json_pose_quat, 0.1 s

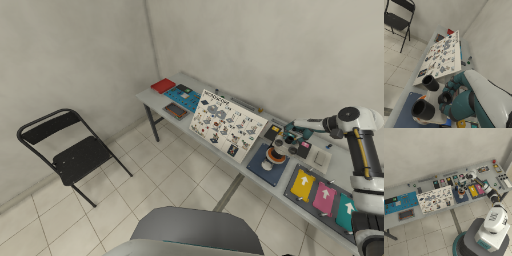R 485 -398 274, -6 11 -99, 77 64 2, 21, tips 16 29 125, 24 65 125, 6 65 125, -10 43 56, -22 42 51. Base. Camera 70 2 783, 65 7 -76, 10 -99 0
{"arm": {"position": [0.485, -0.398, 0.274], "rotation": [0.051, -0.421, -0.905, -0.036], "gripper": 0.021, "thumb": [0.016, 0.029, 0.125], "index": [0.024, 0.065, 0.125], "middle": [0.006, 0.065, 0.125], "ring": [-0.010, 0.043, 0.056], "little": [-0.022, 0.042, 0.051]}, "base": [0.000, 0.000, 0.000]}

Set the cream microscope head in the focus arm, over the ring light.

{"arm": {"position": [0.485, -0.397, 0.270], "rotation": [0.052, -0.421, -0.905, -0.036], "gripper": 0.006, "thumb": [0.020, 0.062, 0.111], "index": [0.021, 0.047, 0.118], "middle": [0.006, 0.049, 0.117]}}
